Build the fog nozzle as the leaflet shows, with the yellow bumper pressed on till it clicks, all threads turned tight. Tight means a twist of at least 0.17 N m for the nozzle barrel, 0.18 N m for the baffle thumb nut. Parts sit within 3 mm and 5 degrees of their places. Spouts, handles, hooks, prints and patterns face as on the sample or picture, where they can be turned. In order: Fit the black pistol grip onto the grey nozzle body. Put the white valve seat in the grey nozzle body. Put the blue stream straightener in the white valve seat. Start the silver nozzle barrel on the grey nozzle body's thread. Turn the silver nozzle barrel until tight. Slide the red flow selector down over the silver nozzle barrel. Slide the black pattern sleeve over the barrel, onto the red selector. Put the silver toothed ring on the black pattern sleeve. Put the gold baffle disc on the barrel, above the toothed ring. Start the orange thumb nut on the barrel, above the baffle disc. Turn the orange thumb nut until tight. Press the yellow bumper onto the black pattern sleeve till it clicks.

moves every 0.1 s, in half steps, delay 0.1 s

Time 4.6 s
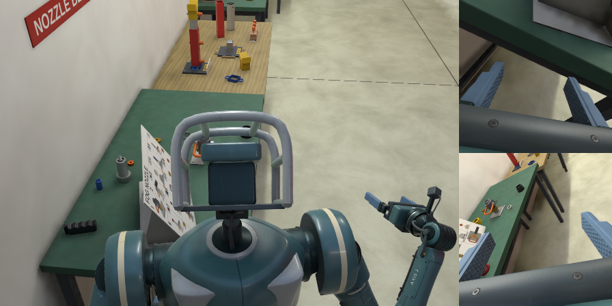C536 R608702481474527593594530517110e591742390 L431772452496541591599488509072e427721332

L409474512466476496500e363466556
L407474512466476494500e381462561
L411474510468476495500e395456563
L413474512470474493500e411456564
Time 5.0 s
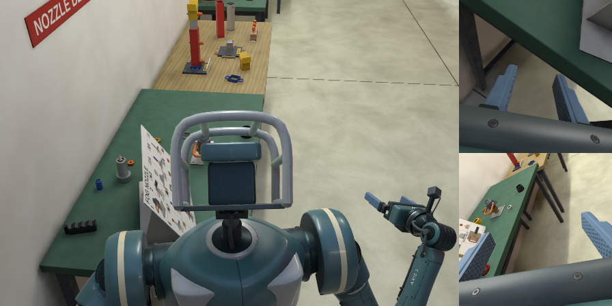C536 R608702481474527593594530517110e591742390 L411766454484561578595489529046e397714343

L413474516470472491500e425460567
L417476522472470491500
L421478524474470491500
L427480531478468489500
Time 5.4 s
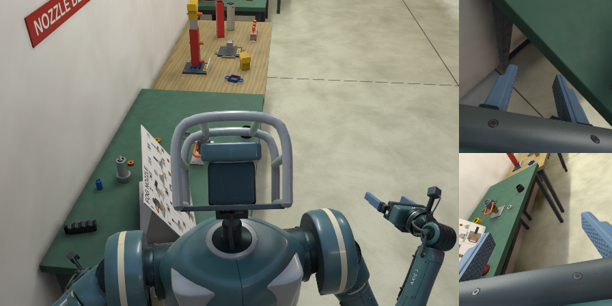C536 R608702481474527593594530517110e591742390 L394761458475576559587491549046e381705356

L432482537480466489500
L438484543482464489500
L444484546486466491500
L454488542490470496500e473462575
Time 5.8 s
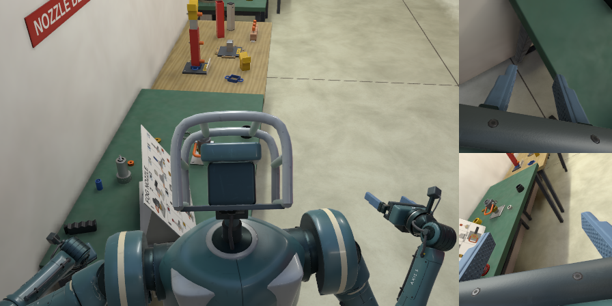C536 R608702481475527593594530517110e591742390 L379757465469586541572493569046e371699372

L466492535494474498500e492504552
L472494533496476498500e506546536
L474496541498476498500e520578543
L472496555498470498500
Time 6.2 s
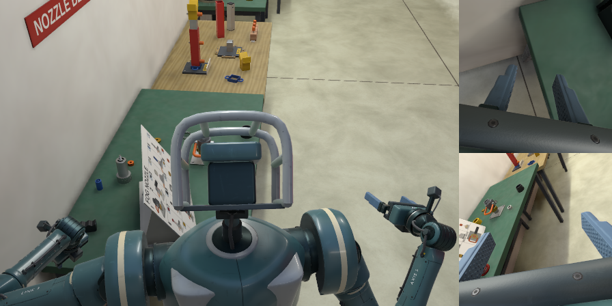C536 R608702481475527593594530517110e591742390 L370755472464589529556495583046e368698385

L473496567498464500500
L477496573498460502500
L481498573500460506500
L483500575500460508500
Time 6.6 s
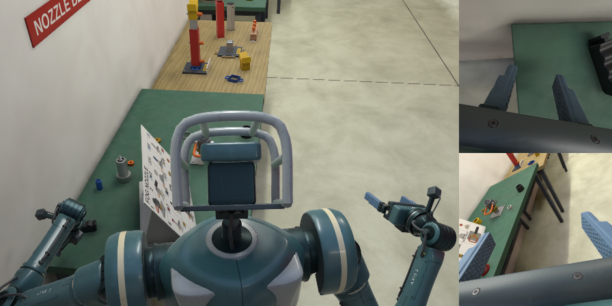C536 R608702481475527593594530517110e591742390 L364754485459590518534497594046e374714401

L487502575500462508500
L489502576500462508500
L487504573500462508500
L487504571500462508500
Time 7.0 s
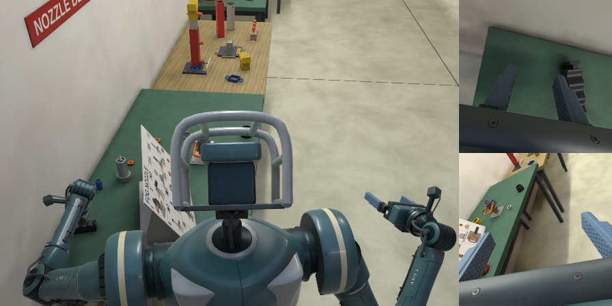C536 R608702481475527593594530517110e591742390 L361755500452588504506499600046e384719424

L489502564498466508500
L494500548498474506500
L495502530500484504500
hold
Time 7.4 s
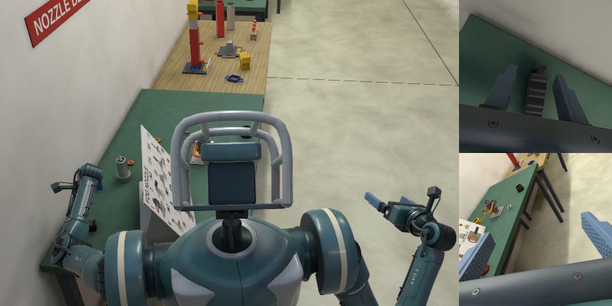C536 R608702481475527593594530517110e591742390 L359755513448585490482501598046e395714444

hold
L500500500
hold
L502508500
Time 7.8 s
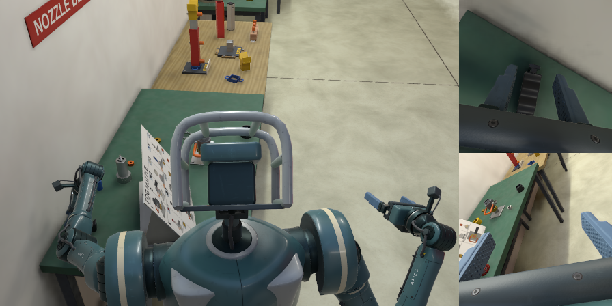C536 R608702481475527593594530517110e591742390 L359755514448585489479500598046e397713446

L506524498
L508540498
L506550500
L502546500
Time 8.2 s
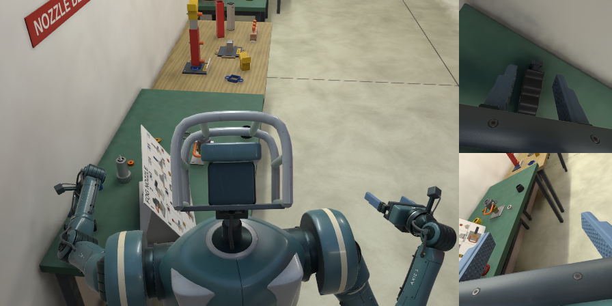C536 R608702481474527593594530517110e591742390 L360760514448585489479500598046e398715445

L500538500
L500522500
L500510500
hold
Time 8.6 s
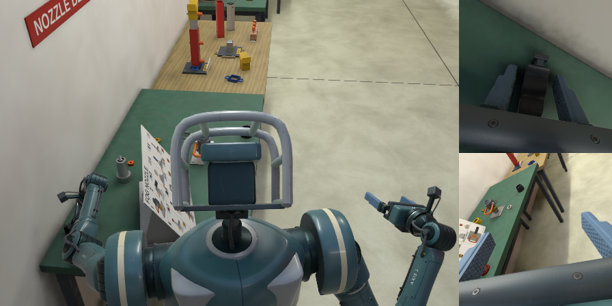C536 R608702481475527593594530517110e591742390 L360768514448585489480500598046e400717446

L500500500500500500460
L500500500500500500460
L500500500500500500460
hold
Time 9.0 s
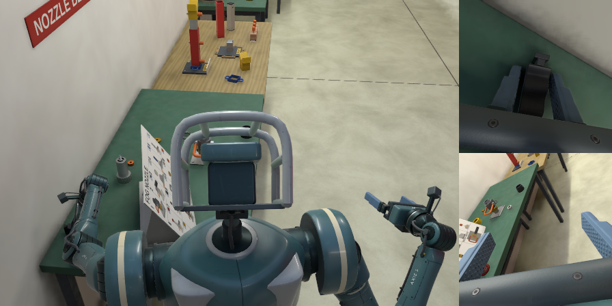C536 R608702481475527593594530517110e591742390 L360768514448585489480500598032e400717446

hold
hold
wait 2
R484504509496496496500 L502478500
R469508519492494494500 L504452498500502498500
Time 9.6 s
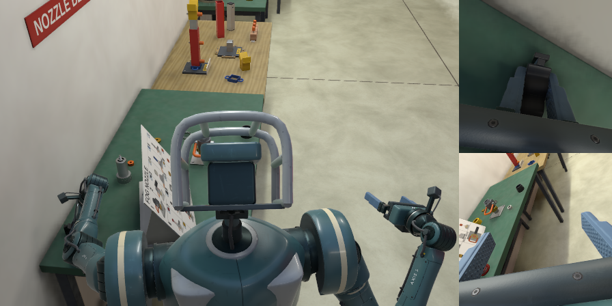C536 R608702481474527593594530517110e591742390 L360768514448585489480500598025e400717446

R457510526488492491500 L514424495502506498500
R455512528488490489500 L531410487500512496500
R453512528488490489500 L547406480500520494500
R453514528488490489500 L559410477500526492500
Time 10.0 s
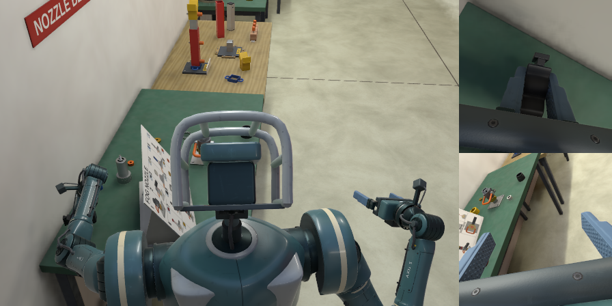C536 R600703486471535589595525521110e595740391 L363754513449585492484500599025e395716443

R453512528488492489500 L565414475498528492500
R453512530489492487500 L569412477498530492500e457456484
R453512530489492487500 L571412475498530490500e435414485
R453512528488490489500 L569414471496528490500e435394485
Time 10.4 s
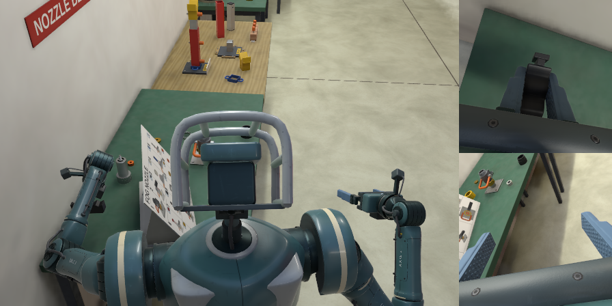C536 R590706492469544584595519525110e601737395 L377736509453588502504499600025e389712438

R455512528488490489500 L569418469496528490500e454400492
R455510528488492489500 L569416471496528490500e468406495
R453512528489492487500 L571416471496530490500e478412497
R453512528489492487500 L571416473496530490500e488416501
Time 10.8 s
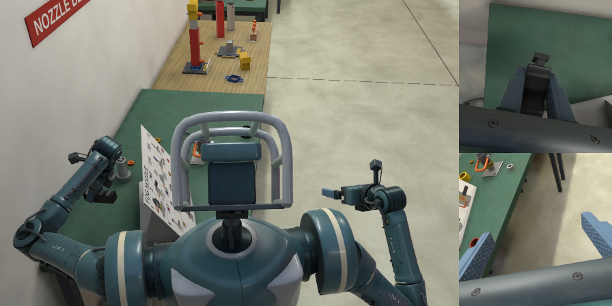C536 R580709498468554578594514530110e610732402 L391718503459591510524500597025e378692435

R455512528489492487500 L575418477496530492500e498420510
R455512528488492489500e544446554 L581420480496532494500e509426516
R455512528488492489500 L587426484496534496500e517434523
R455510528491492488500 L591432488498534498500e525434527
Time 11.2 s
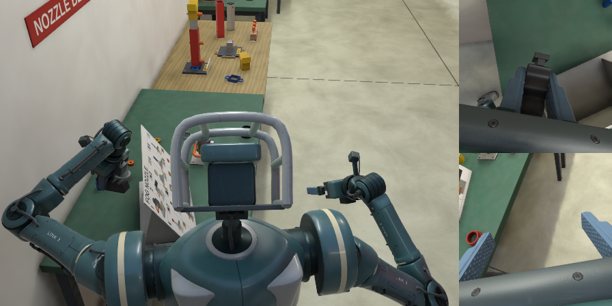C536 R570711504469563571594508534110e618722414 L407701498467593517545500589025e377676437

R455510528491492488500 L596440494498536498500e533430530
R457512528491494488500 L600446499500538500500e537424526
R463510526490496490500 L602454503502538502500e545420524
R471506521492496492500e502458554 L606462507504538504500e551418522
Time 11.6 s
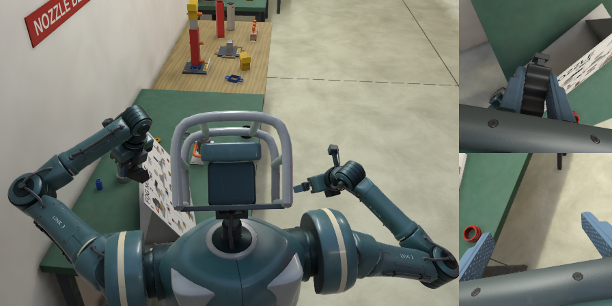C536 R561714510472571564592502538110e625708427 L427688497473593524567500575025e384661443

R483502511e499480530 L609472515506538504500e559424523
R492500504500498498500 L611482519508538504500e563444529
L611490523510536504500e564470537
L609496529512536505500e566486541
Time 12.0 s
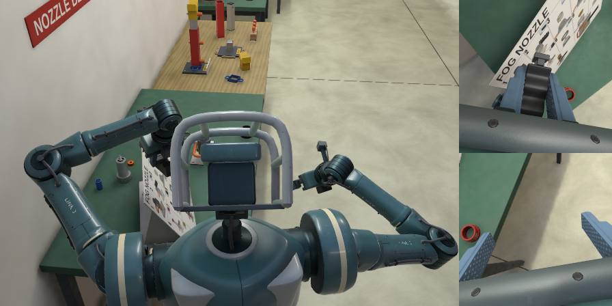C536 R557715512474574562592499540110e625702435 L452682500478591536586501551025e399645451

L607504531514536505500e566494539
L601508531514534503500e563496533
R500500500 L579510526512526503500
L553508518508516500500
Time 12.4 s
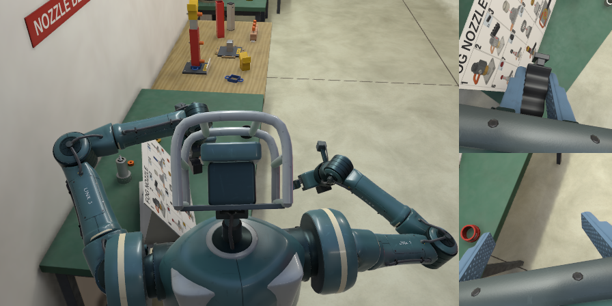C536 R557715513474574562592499540110e625702435 L471682506484587547595501531025e410644457

L526504509504508500500
L508500502
L500500500
hold
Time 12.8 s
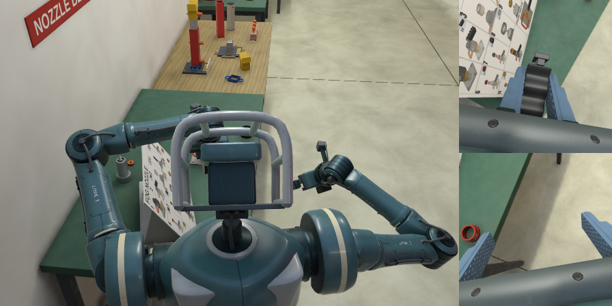C536 R557715513474574562592499540110e625702434 L479683509487585551597500524025e414644459

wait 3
B499497500
B499493500
B498488500
B498485500
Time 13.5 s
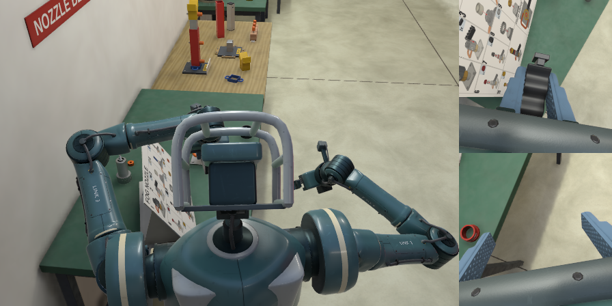C536 R558715512474574562592499540110e626702434 L479683508487585551597500524025e416644459

B497482500
B496478500
B496475500
B496472501
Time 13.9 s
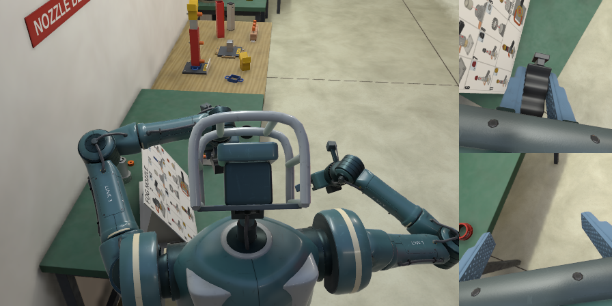C536 R565715512474574562592499540110e634702434 L487683508487585551597500524025e423644459

B495469501
B494467500
B494465500
B494463500
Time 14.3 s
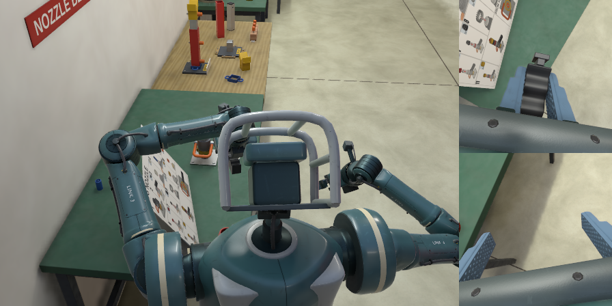C536 R578715512474574562592499540110e646702434 L499683508487585551597500524025e436644458

B494461501
B494460500
B494460500
B493460500
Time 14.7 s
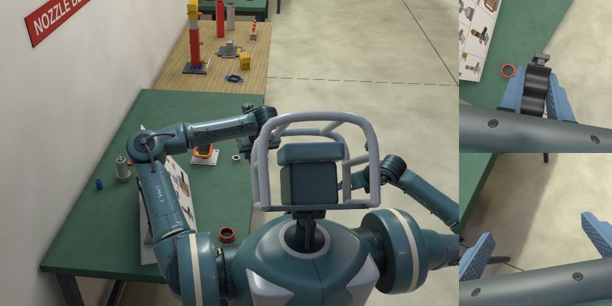C536 R594715512473574562592499540110e662702434 L516683508487585551597500524025e452644458

B493460501
B493460501
B494461500
B494462500
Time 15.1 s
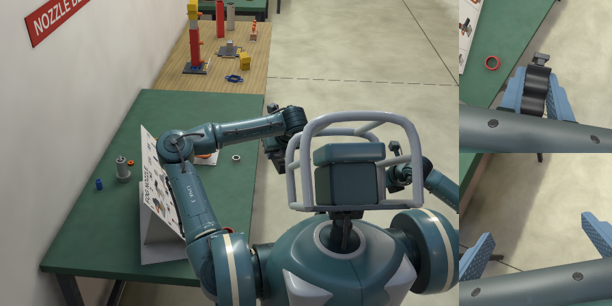C536 R611715512473574562592499540110e679702434 L532683508487585551597500524025e469644458

B494463500
B494465501
B495468500
B495470500
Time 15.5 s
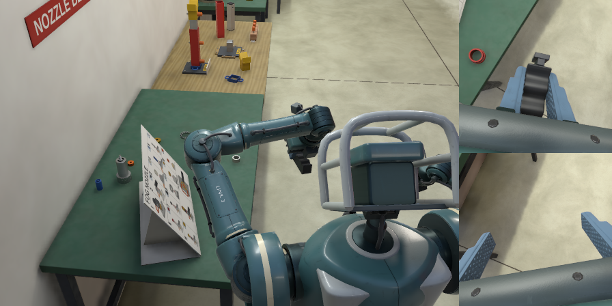C536 R626715512473574562591499540110e695702434 L548683508487585551597500524025e484644458

B496473500
B496476501
B497479500
B497483500
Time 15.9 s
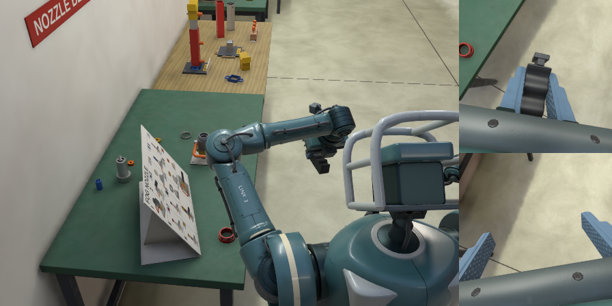C536 R638715512473574562591499540110e707702434 L560683508487585551597500524025e496644458

B498487500
B498490500
B499494500
hold
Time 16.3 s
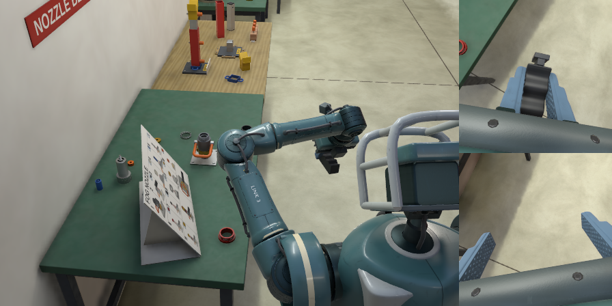C536 R644715512473574562591499540110e713702434 L566683508487585551597500524025e502644458

B503499500
B507498500
B513497500
B518496500
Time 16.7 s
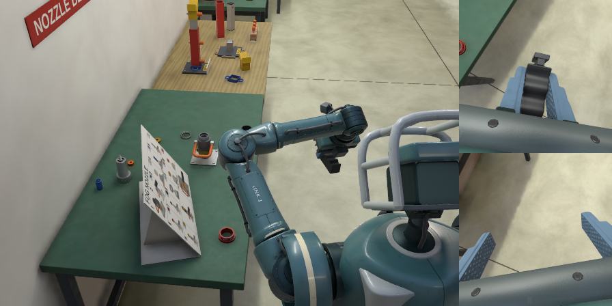C536 R644715513473574562591499540110e713702436 L566683509487585551597500524025e503644459

B523495500
B528493501
B533492501
B538491500
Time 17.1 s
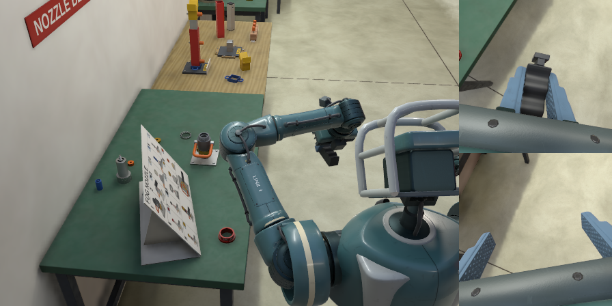C536 R645715522473574562591499540110e714702445 L567683518487585551597500524025e503644468

B542490500
B546490500
B550489500
B554488500
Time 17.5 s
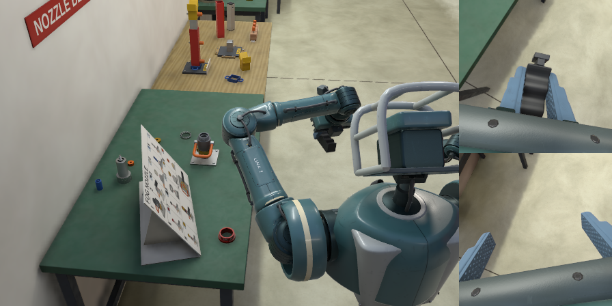C536 R646715540473574562591499541110e715702463 L568683536487585551597500524025e504644486

B558486500
B561486501
B564485501
B567485500
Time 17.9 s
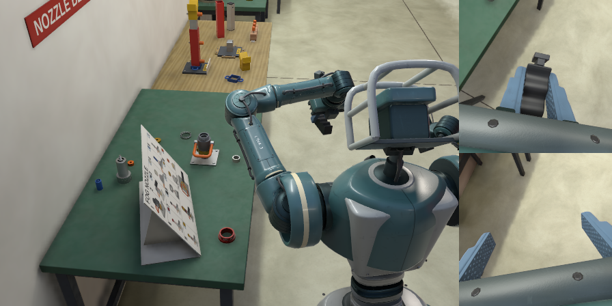C536 R648715564473574562591499541110e717702487 L570683560487585551597500524025e506644510

B569484500
B571484500
B572483501
B574483500
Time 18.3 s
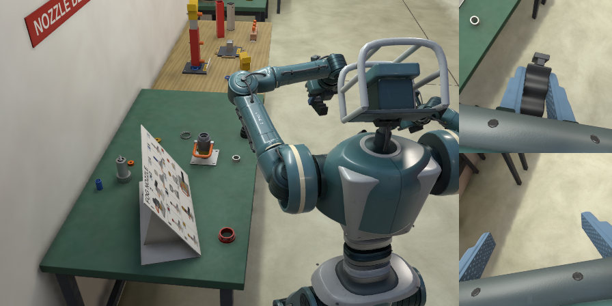C536 R650715594473574561591499541110e719702516 L572683589487585551597500525025e508644539

B575482500
B576482500
B576483501
B576483501
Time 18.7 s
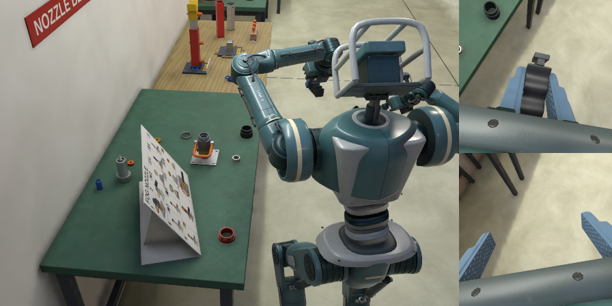C536 R652715626473574561591499541110e721702548 L574683621487585551597500525025e510644571

B575483501
B575483500
B574483500
B572483500
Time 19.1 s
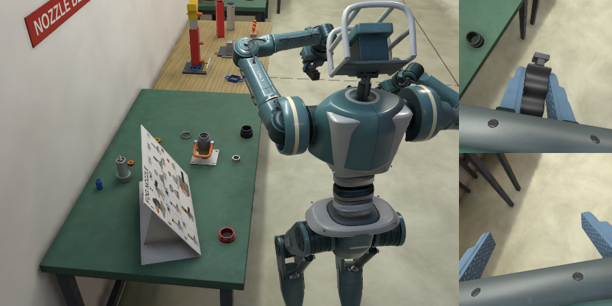C536 R654715658473574561591499541110e723702581 L576683654487585551597500525025e512644603

B570483501
B568484501
B565485500
B563486500
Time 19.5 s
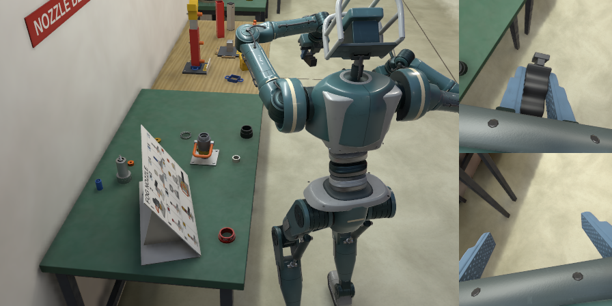C536 R656715689473574561591499541110e725702611 L578683684486585551597500525025e514644633

B560487500
B556487500
B553488500
B549489501
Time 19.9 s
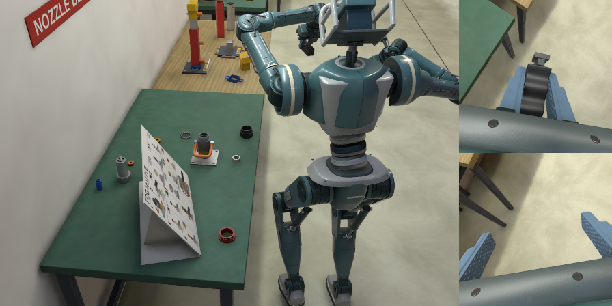C536 R657715715473574561591499541110e726702637 L579683710487585551597500525025e516644659

B545490501
B540490500
B536491500
B531493500
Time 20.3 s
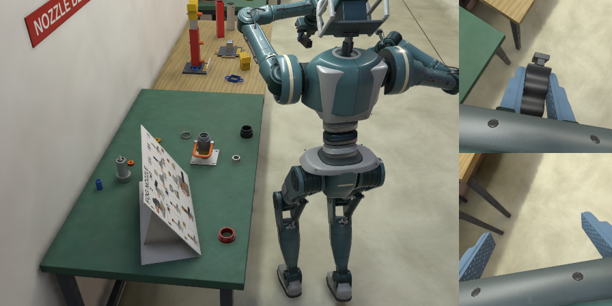C536 R658715735473574561591499541110e728702657 L580683729486585551597500525025e517644679

B526494500
B521495500
B517496500
B512498500
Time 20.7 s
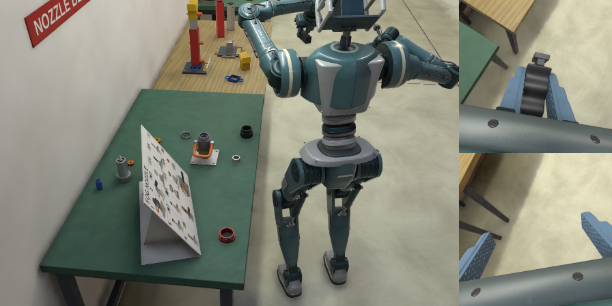C536 R659715746473574561591499541110e728702669 L581683741486585551597500525025e517644691

B506499500
B502499502
B501497506
B503495513
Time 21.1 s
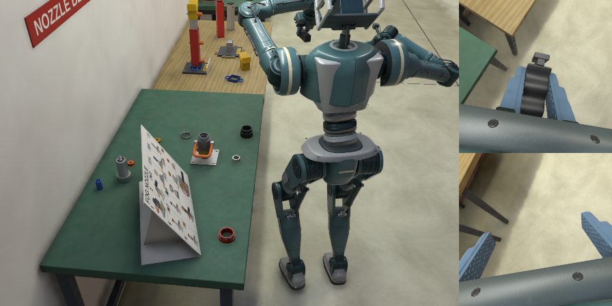C536 R659715750473574561591499541110e728702673 L581683744486585551597500525025e518644694

B505492520
B506490527
B508487534
B510485541
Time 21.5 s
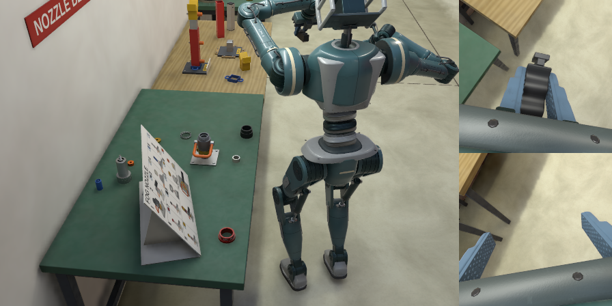C536 R655715754470574560589499546110e728702681 L577683745484585550595500530025e517644691

B511482547
B512481553
B514479559
B515477563
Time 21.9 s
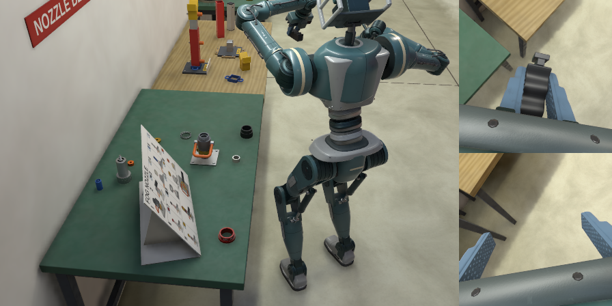C536 R644715766462574555582499557110e726702703 L568683746477585548590500543025e515644685

B517475568
B518473573
B519472576
B519471580
